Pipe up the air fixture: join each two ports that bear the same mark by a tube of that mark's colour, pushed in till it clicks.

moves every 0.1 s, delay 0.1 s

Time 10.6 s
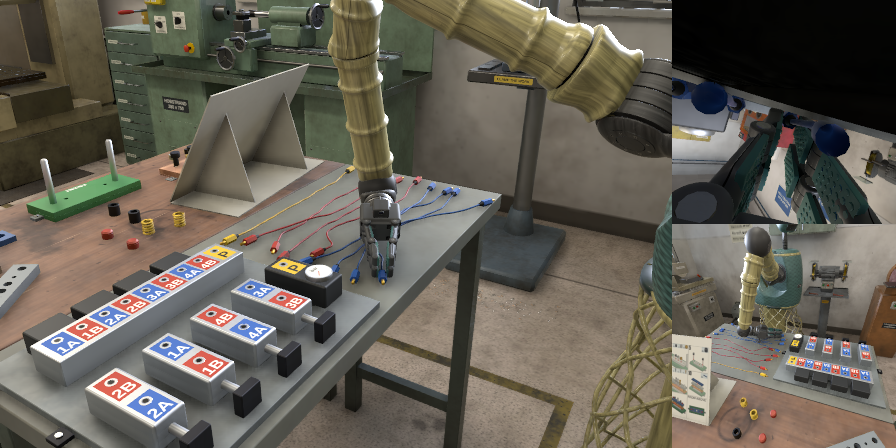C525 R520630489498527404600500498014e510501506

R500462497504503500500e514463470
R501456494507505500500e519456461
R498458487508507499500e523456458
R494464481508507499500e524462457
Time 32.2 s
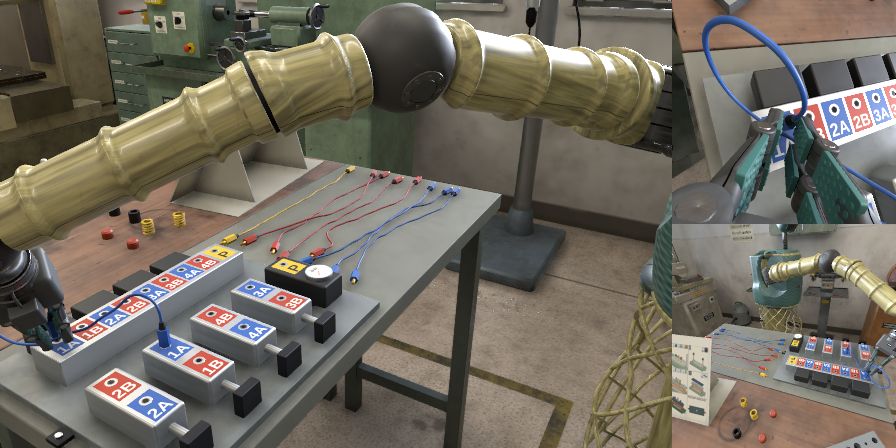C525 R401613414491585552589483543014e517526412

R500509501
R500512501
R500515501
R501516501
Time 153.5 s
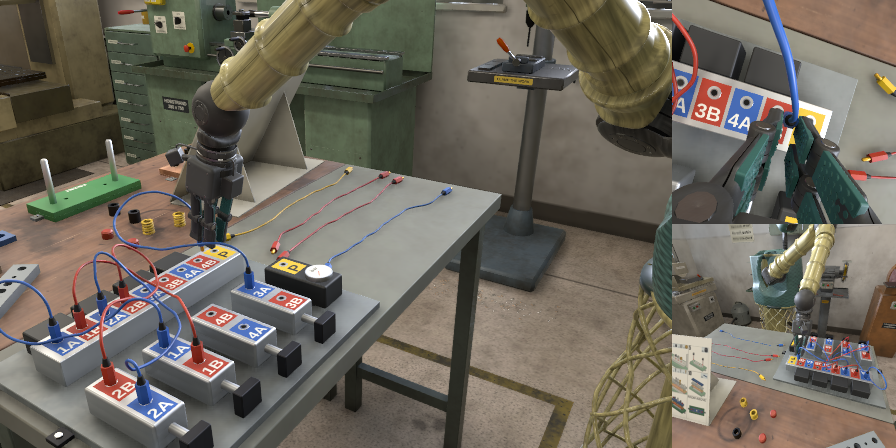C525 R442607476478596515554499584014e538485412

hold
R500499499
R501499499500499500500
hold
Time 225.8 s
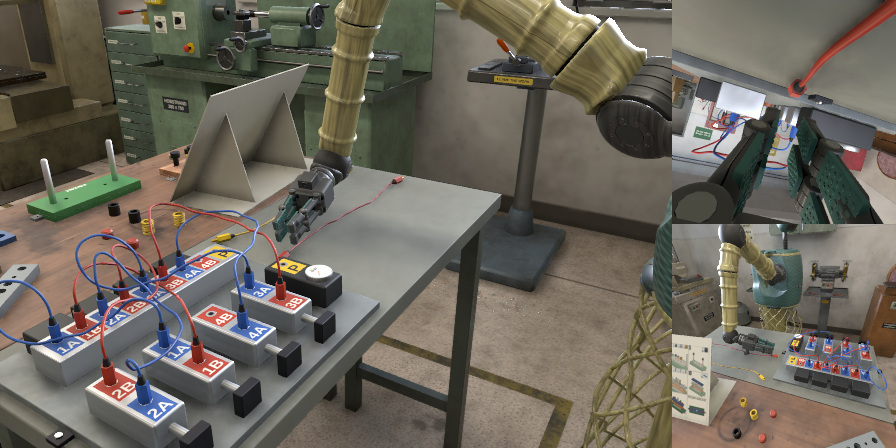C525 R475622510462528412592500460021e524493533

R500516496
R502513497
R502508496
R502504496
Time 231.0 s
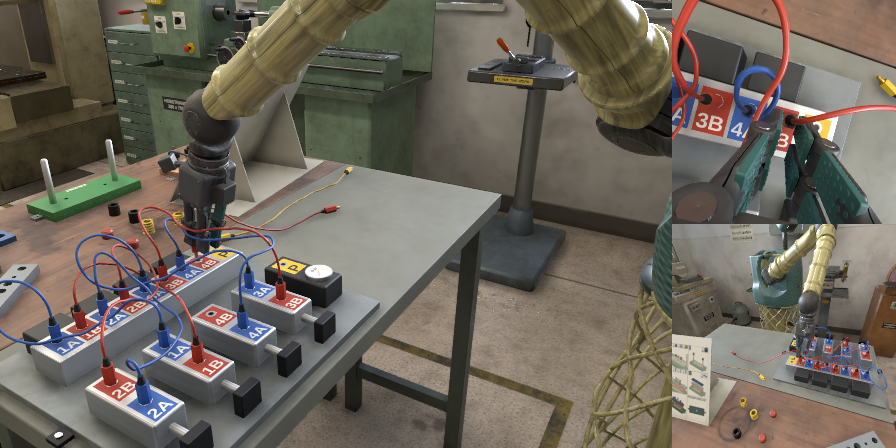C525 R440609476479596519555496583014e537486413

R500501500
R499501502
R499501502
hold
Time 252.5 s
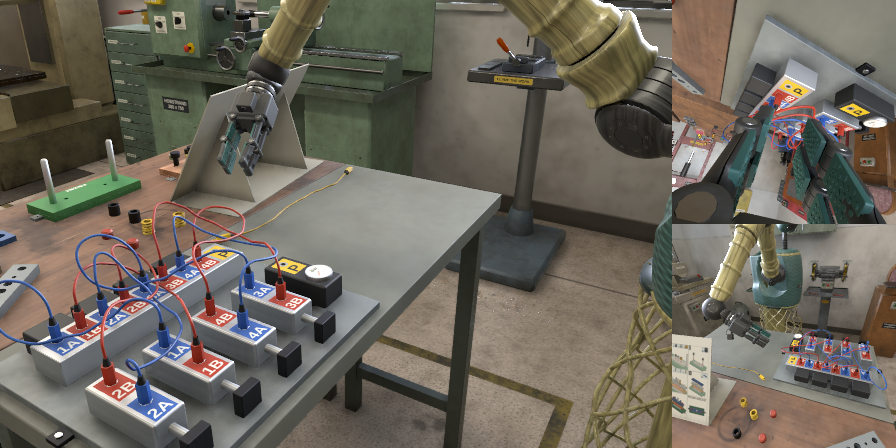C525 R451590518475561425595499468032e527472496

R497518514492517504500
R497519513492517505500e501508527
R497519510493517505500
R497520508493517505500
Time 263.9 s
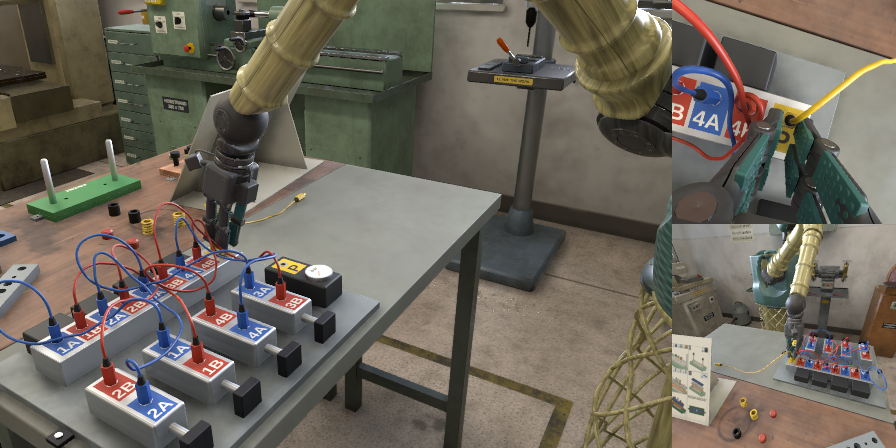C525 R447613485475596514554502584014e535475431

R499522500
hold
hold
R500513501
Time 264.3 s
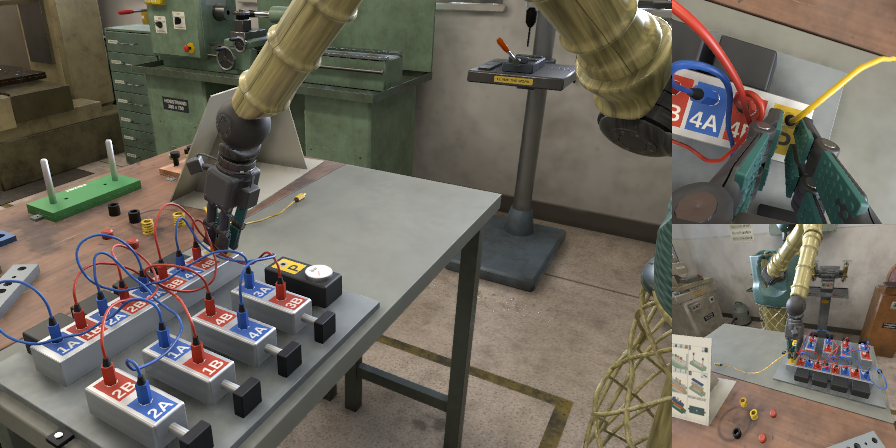C525 R447614485473595515554502584015e534475431

R500508501
R500503500
R500499500
R500498500
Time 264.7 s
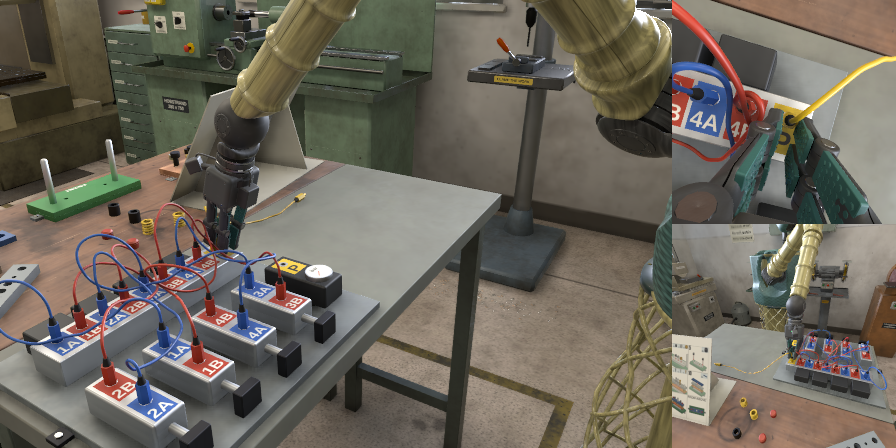C525 R446614485475596514554502584015e535475431

R500497500
hold
hold
R501497500500500500510
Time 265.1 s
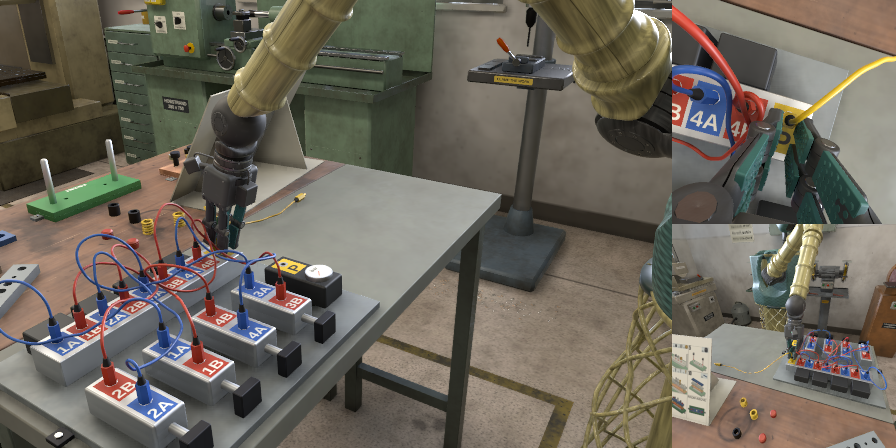C525 R446614485476596513554502584015e534475431

R501497500501500500507
R501498500
hold
R502494499
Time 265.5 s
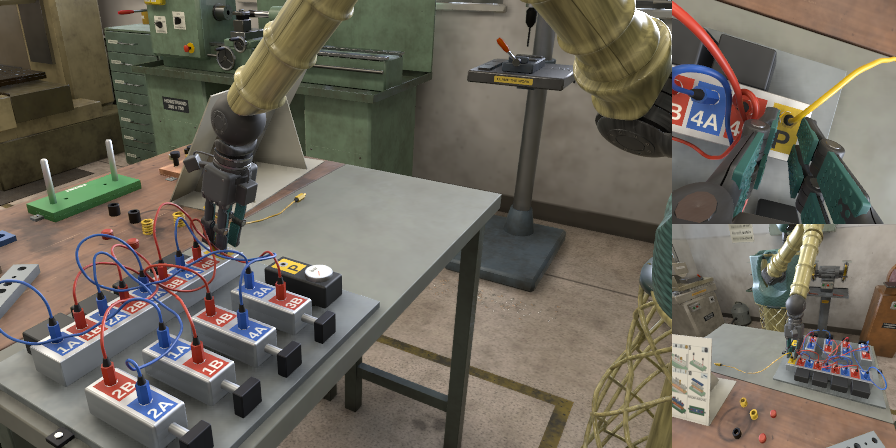C525 R447613485477596514554501584022e535475431

R505482497
R508470495
R510463493500499500500e524483488
R511467498499498499500e520484496
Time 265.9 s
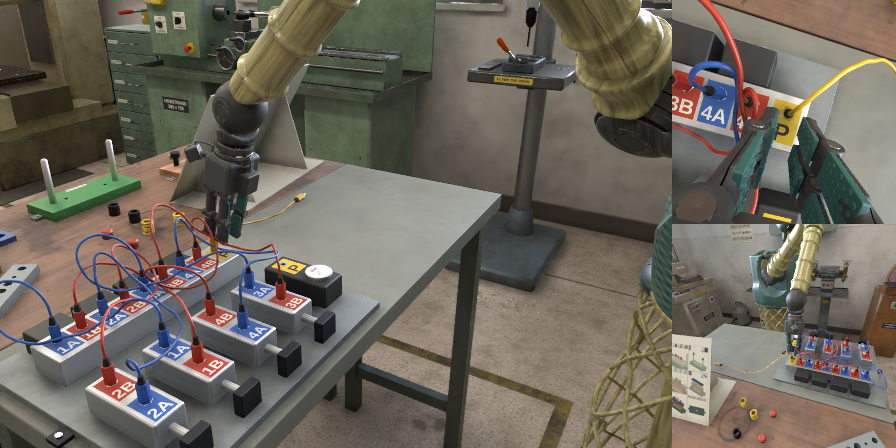C525 R448606484476596514554501584022e539472429

R510477510497496496500e510484512
R509488520496492493500
R508494528495488490500
R509498531495487489500
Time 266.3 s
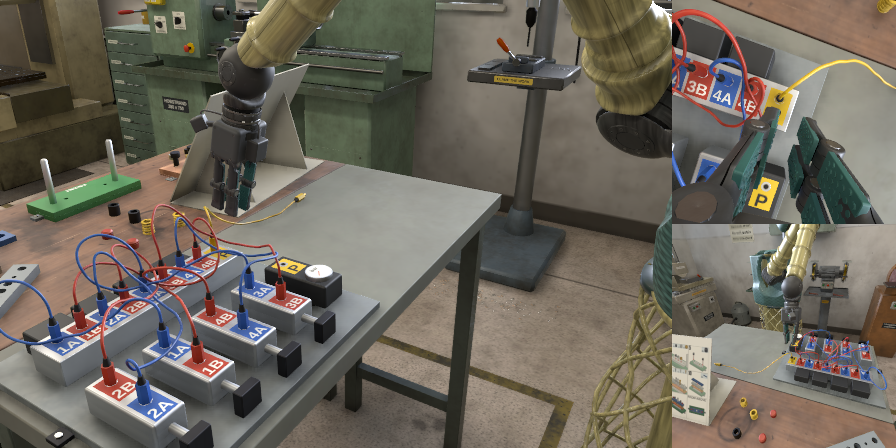C525 R452596486479597510550502587022e544465433

R509499530495486488500
R508500529496486487510
R507500530496486487500
R507501531497486488500e482509528
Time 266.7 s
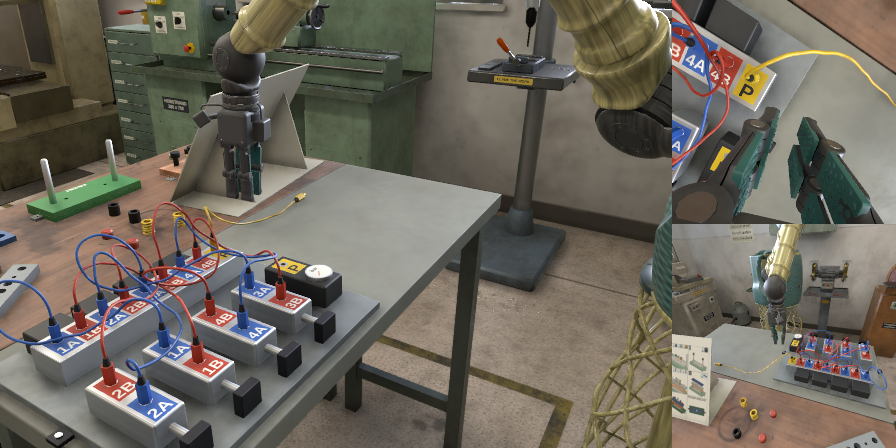C525 R457595501498600499529501596026e538463451

R507502531498486488500
R507502529499487487500
R506502529499487487500
R506503529500486487500
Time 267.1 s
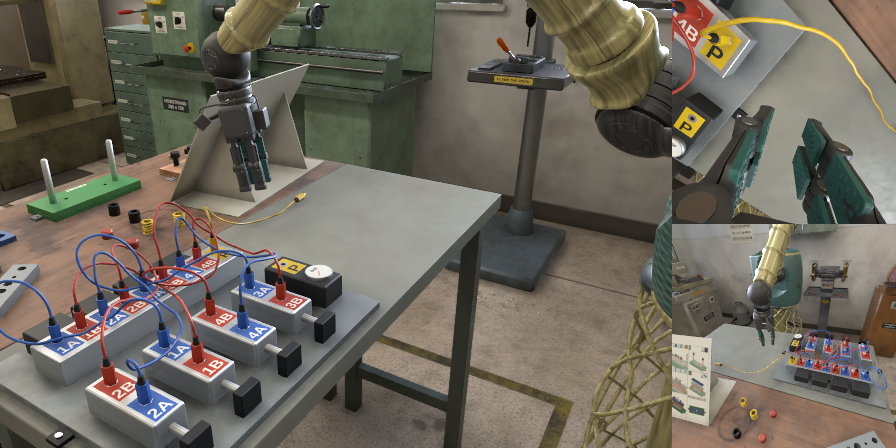C525 R459596514518598497509501600032e530468463

R506503529501486487500
R506503527501486487500
R506503527502486487500
R506503528503486488500
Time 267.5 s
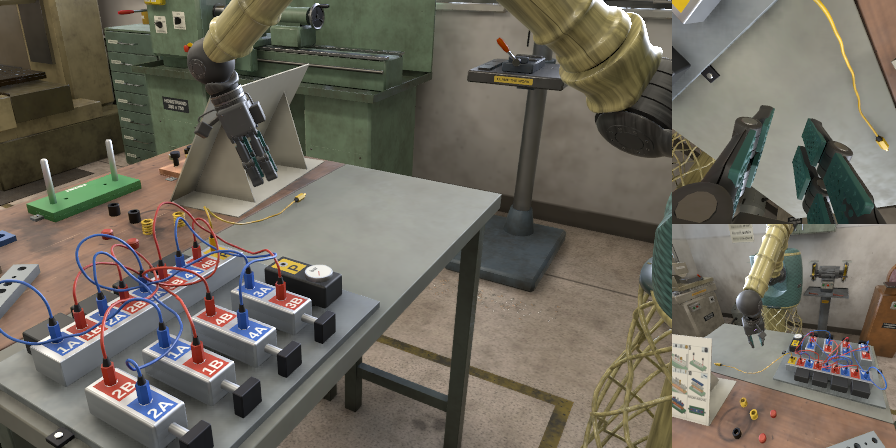C525 R462597527537593503488502599032e523475470

R505503527504486488500
R505503527504486488500e484524497
R505503526505486488500e485524494
R505504526506486488500
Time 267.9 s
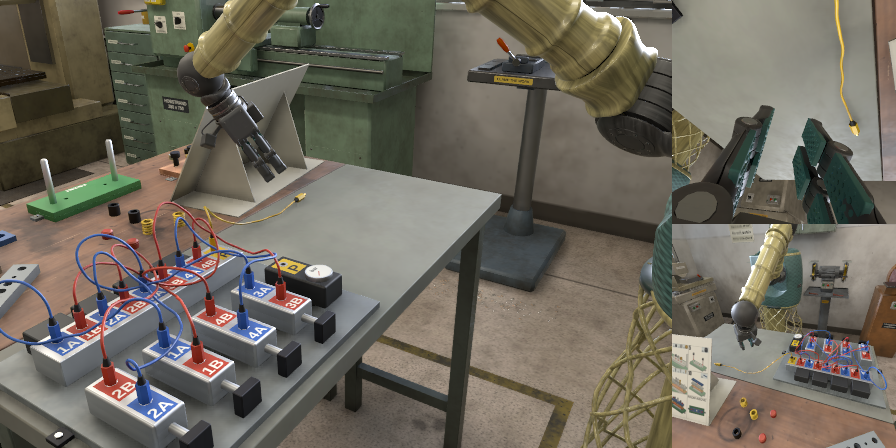C525 R464599540552584517467502595032e516484471

R505504526506486489500
R506504525507486489500
R506504525507486489500
R506505524508486490500
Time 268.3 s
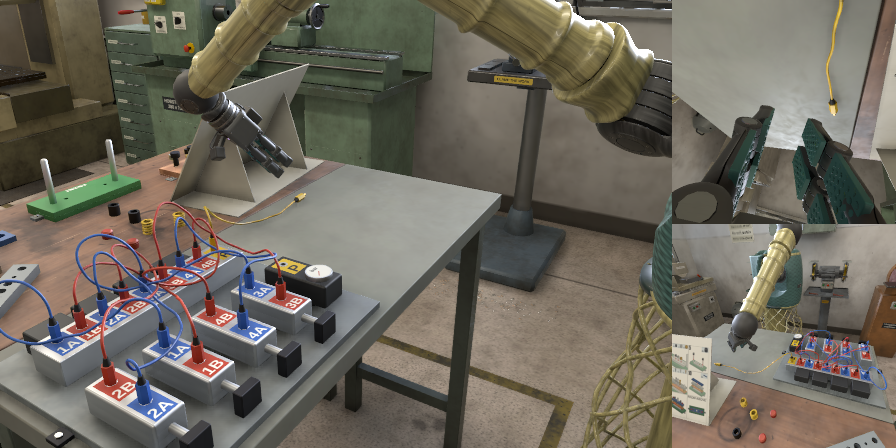C525 R466600550560573533451501587032e511493469

R506506524509486490500
R507507523509486490500
R507507523509486491500
R507508523510486492500
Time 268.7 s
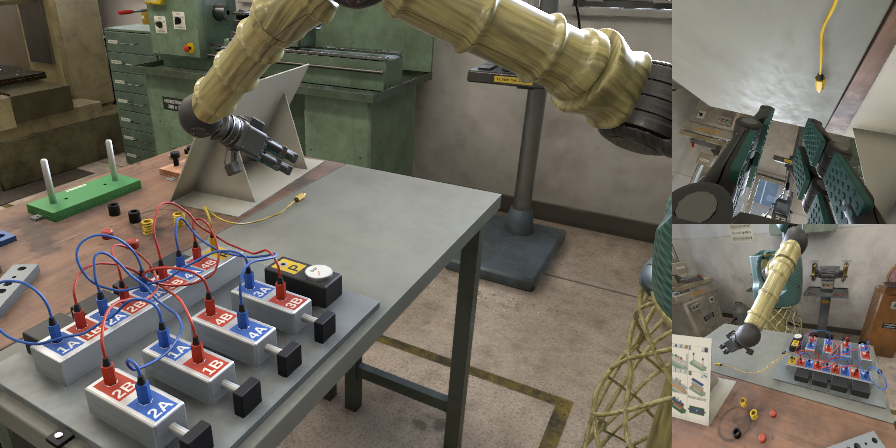C525 R468603562561556556432502573032e507503463

R507510522511485492500
R507514519511485493500
R506519516511486493500
R505523512509489495500
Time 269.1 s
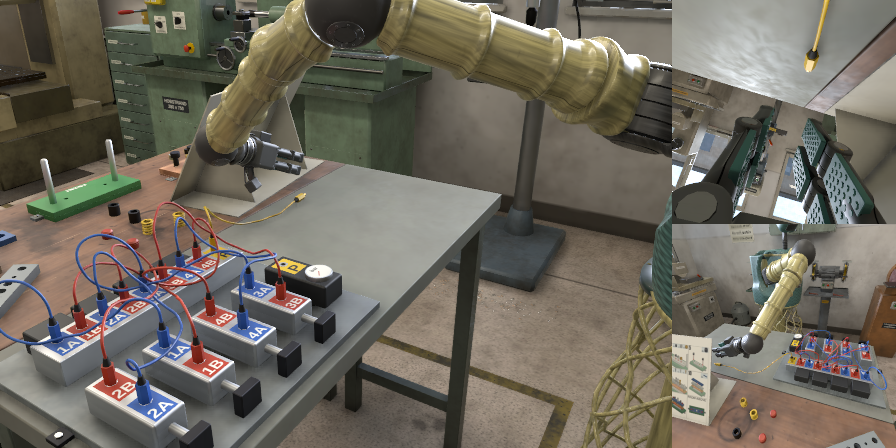C525 R471607571555541573420501559032e504516453

R503525505506493497500
R501519500503496499500
R501509499
hold
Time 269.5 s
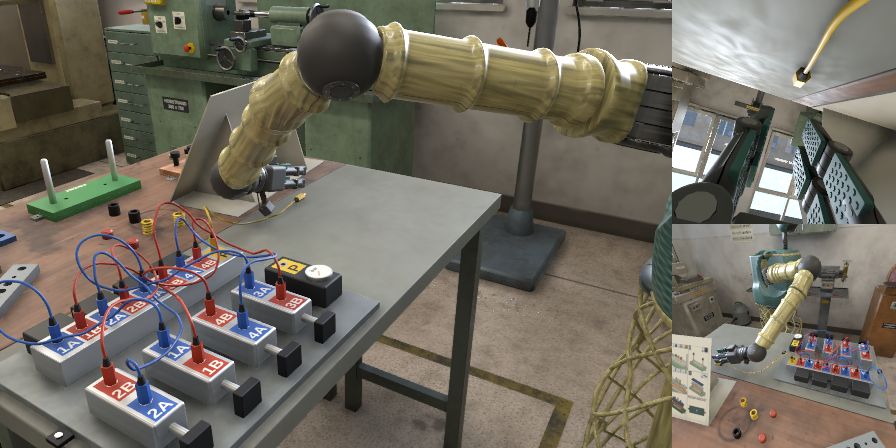C525 R472618575546528584412501547032e501530447

hold
hold
R502505503500499500490
R503511506501498500500
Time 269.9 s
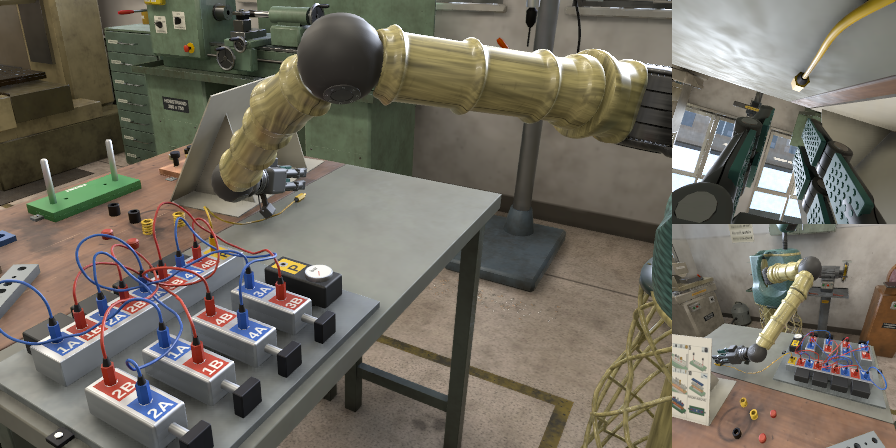C525 R472618575545528585412501547032e501531446

R503516507
R502517504
R502515502500499501500
R501512500
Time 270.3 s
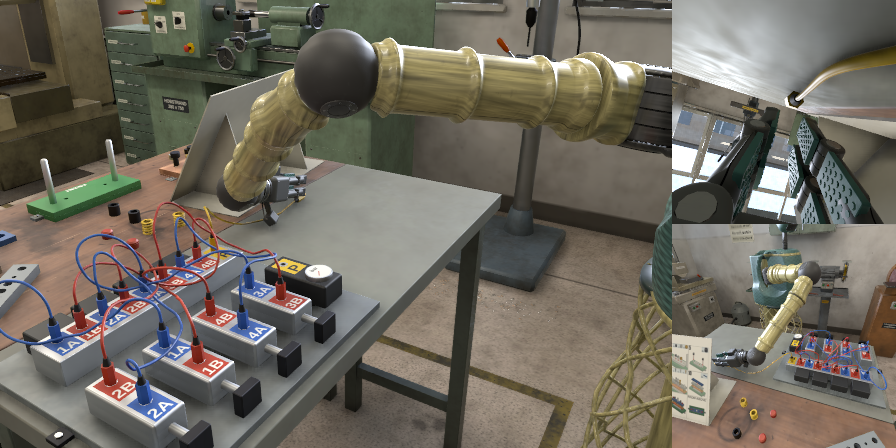C525 R473625577544527586411501546022e500536447

R501507499
R500503499
hold
hold
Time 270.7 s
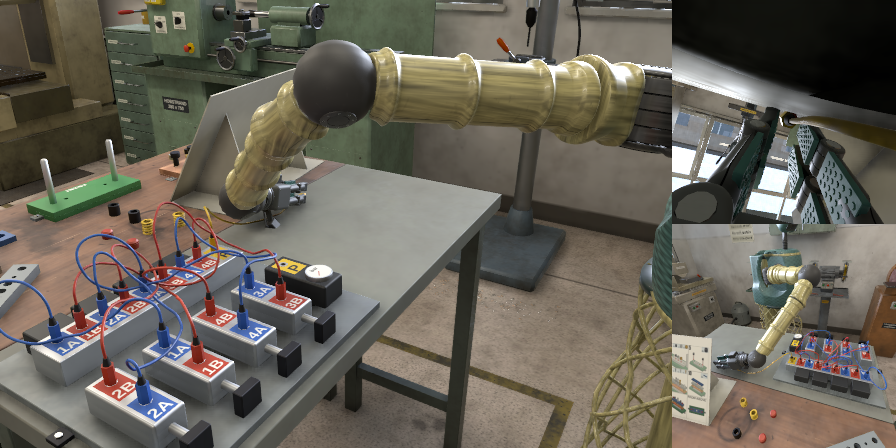C525 R473629578543527586411500545022e499539447

R501500500500500500478
hold
hold
hold
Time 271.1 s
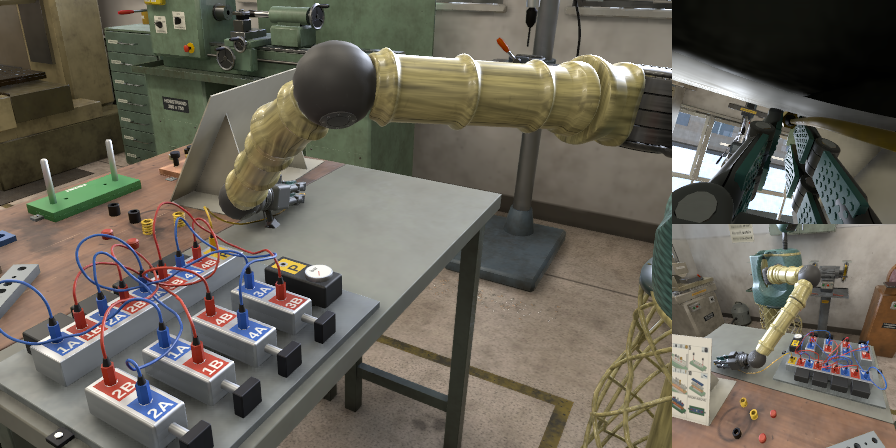C525 R473629578543527586411500545015e499539447

hold
hold
R502489495499501500500
R503477491497502501500
R503468488493505504500
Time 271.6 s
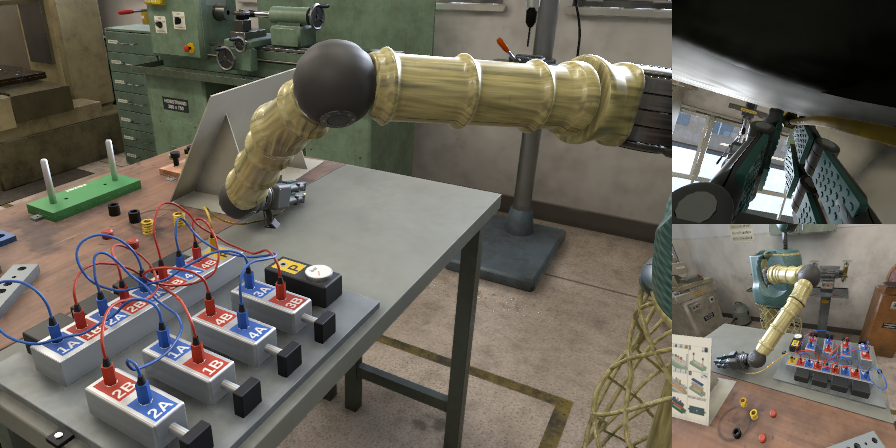C525 R473627577543528586411500545014e500538447

R505465488489508507500e510443515
R506467488487509508500
R506471487487510508500
R506475483487510509500
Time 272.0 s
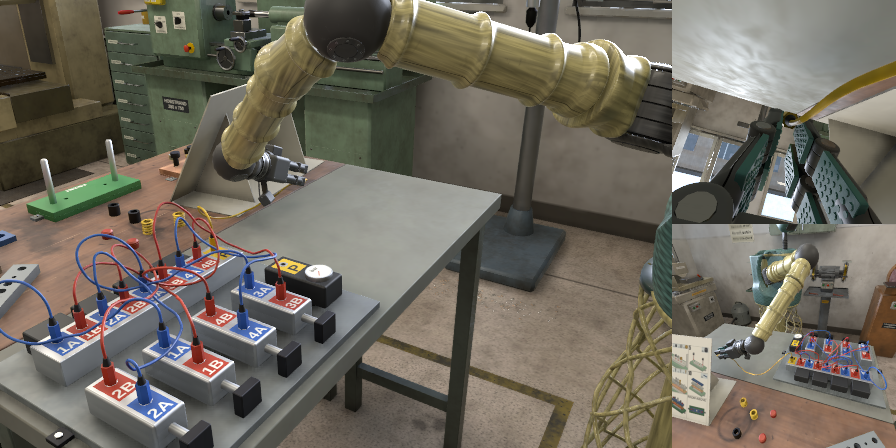C525 R475614572548544576415499553014e504514452

R507478479487510510500
R508482476488510510500
R509485475488511510500
R509489473488511510500
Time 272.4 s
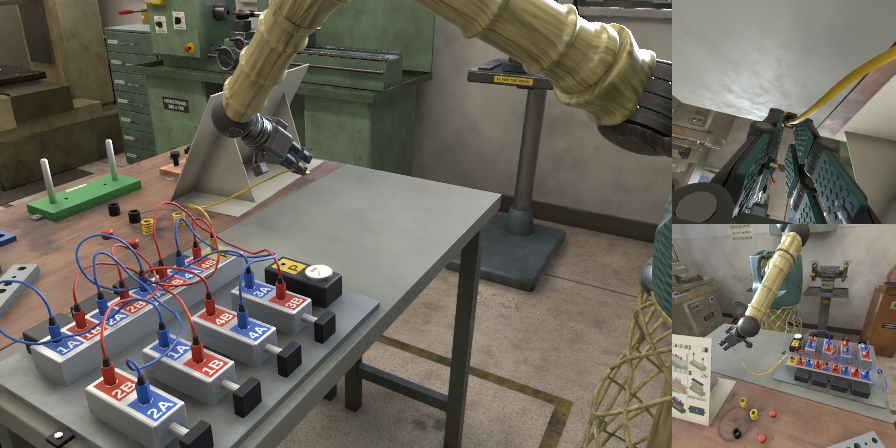C525 R478604563550564559424499565014e513492461

R510492472489511511500
R510494470490511511500
R510495468490512512500
R510497468491512512500
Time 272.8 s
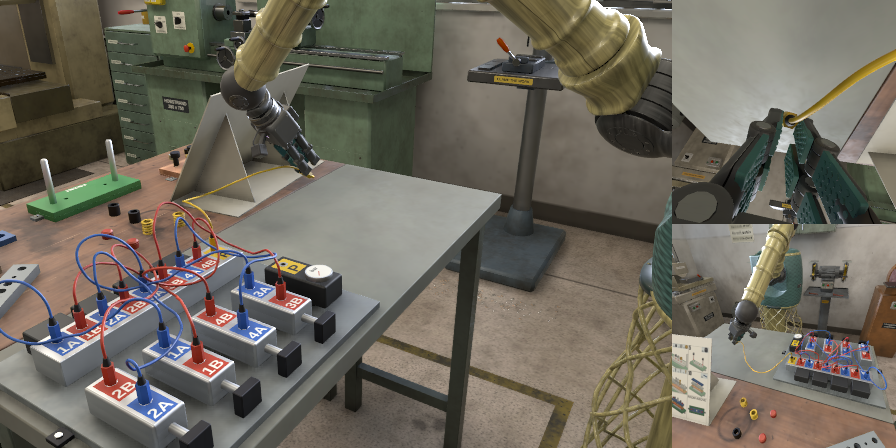C525 R482601551545580539436499577014e523475468

R511499468491512512500
R510500468492512512500
R510501467493512512500
R510501466494513512500
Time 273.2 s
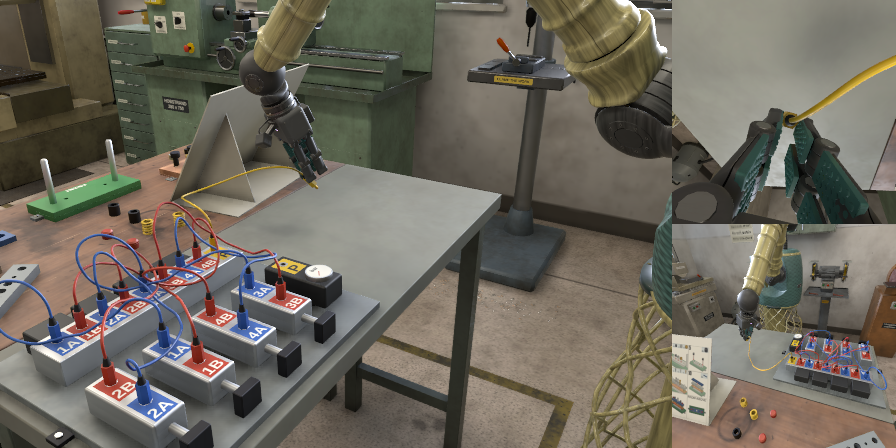C525 R486600537535591521451499587014e534463472

R510501466494513512500e523480501
R509501466495513513500
R508502465496513513500
R507502464497514512500
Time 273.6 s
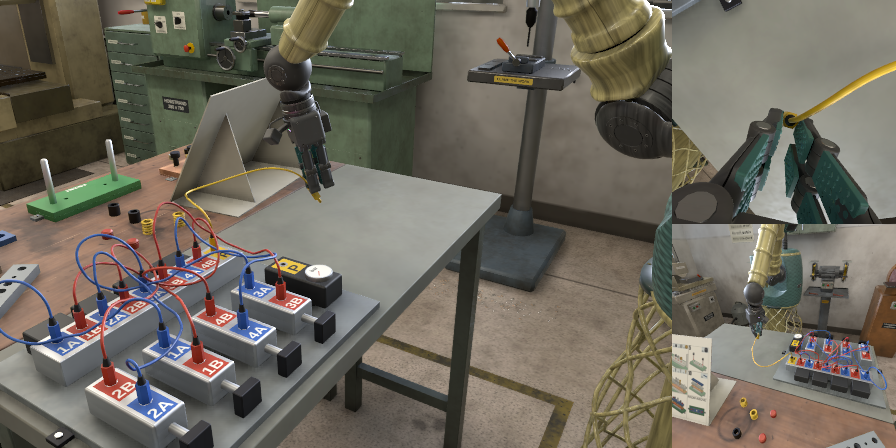C525 R490602523519598508469499595014e544454473

R505502465497514512500
R502502464498514512500
R501503464498514512500
R498503463499514512500
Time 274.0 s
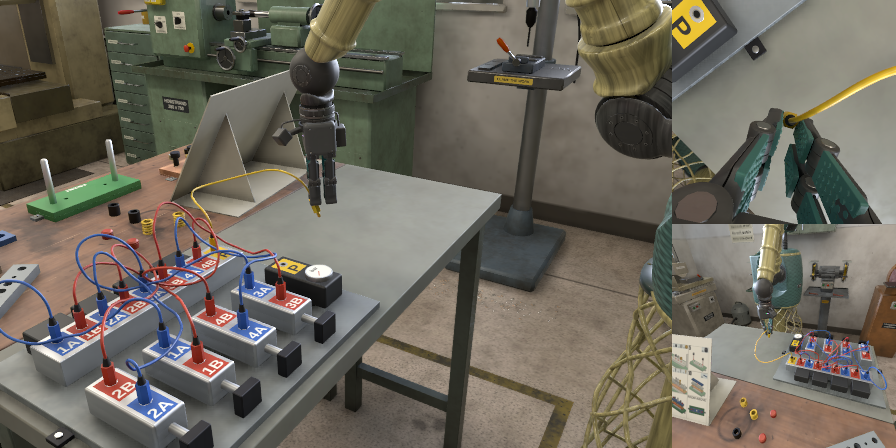C525 R492603509504600502487498599014e553448470

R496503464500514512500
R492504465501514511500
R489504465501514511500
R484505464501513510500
